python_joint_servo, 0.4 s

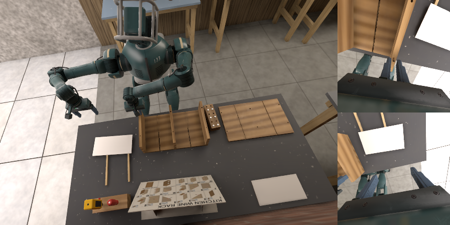R joints 123 78 -96 112 -72 111 38, 355 -374 279, 0 1 -100, -1 -100 -1, 89. L joints 112 -5 -102 93 -68 76 93, 338 -108 167, 0 1 -100, 1 -100 -1, 15. Torso joints 351. Base. Camera 888 86 1105, -49 -1 -87, 14 99 -8
right.servo_j([2.145, 1.354, -1.675, 1.948, -1.262, 1.941, 0.662])
right.gripper.move(0.089)
left.servo_j([1.963, -0.082, -1.777, 1.630, -1.180, 1.332, 1.631])
left.gripper.move(0.015)
torso.move(0.351)
base.move(0.000, 0.000, 0.000)

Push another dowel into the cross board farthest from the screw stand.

left.servo_j([1.963, -0.083, -1.776, 1.626, -1.179, 1.334, 1.628])
left.gripper.move(0.000)
